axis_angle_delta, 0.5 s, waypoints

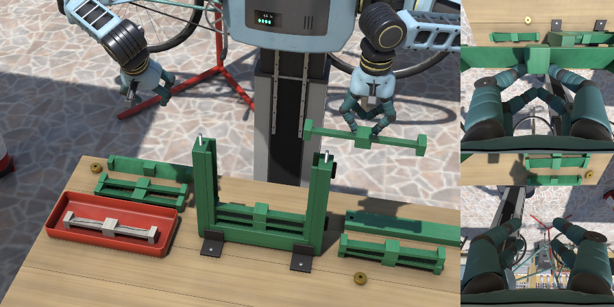R 350 -264 1120, -44 2 -90, 0 -100 -2, 42, tips 18 -29 131, 19 29 131, -19 29 131, -19 -29 131. L 399 208 1160, 0 0 -100, 0 -100 0, 25, tips 19 21 130, 19 -21 131, -19 -5 126, -19 5 126. Base. Camera 1379 158 1987, -70 -17 -69, -22 98 -2

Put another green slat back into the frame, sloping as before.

right position: -3.0 -7.1 -13.6; rotation: -0.05 1.00 0.04 16.6; gripper: 4.2; thumb: 0.0 0.0 0.0; index: 0.0 0.0 0.0; middle: 0.0 0.0 0.0; ring: 0.0 0.0 0.0
left position: -0.1 -14.7 0.2; rotation: -0.95 0.30 -0.05 0.4; gripper: 1.0; thumb: 0.0 -2.2 -0.9; index: 0.0 3.4 -1.7; middle: 0.0 1.7 -1.0; ring: 0.0 -1.6 -1.1
base: 0.0 0.0 0.0
